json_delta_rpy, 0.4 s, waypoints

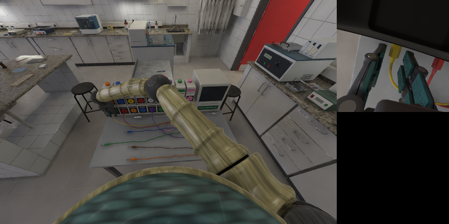R 778 411 74, 23 -1 -97, -1 -100 1, 32. Camera 130 -5 774, 67 -5 -74, -7 -100 0

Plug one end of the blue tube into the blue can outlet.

{"arm": {"position": {"x": -46.6, "y": -2.1, "z": 42.5}, "rotation": {"roll": 0.3, "pitch": 1.1, "yaw": 10.8}, "grip": 0.47}}
